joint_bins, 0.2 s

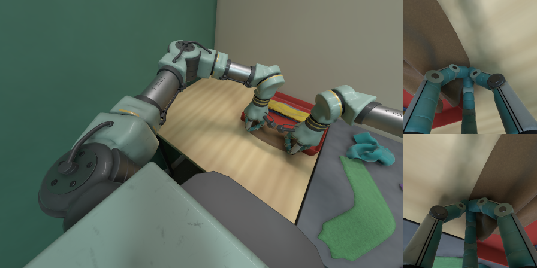R joints 97 14 -106 81 -108 92 -142, 547 -42 16, 0 0 -100, 100 -1 0, 0, tips 0 -7 147, 6 1 142, -6 6 148. L joints 97 28 -106 89 -111 93 -149, 546 145 16, 1 0 -100, -100 0 -1, 0, tips 0 2 147, 8 -5 144, -6 -6 148. Torso joints 251. Base. Camera 84 49 482, 49 41 -77, 64 -77 0

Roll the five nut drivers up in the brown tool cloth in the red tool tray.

128 128 128 128 128 128 128 2 128 128 128 128 128 128 128 128 128 128 128 128 128 128 128 128 9 128 128 128 128 128 128 128 128 128 128 128 128 128
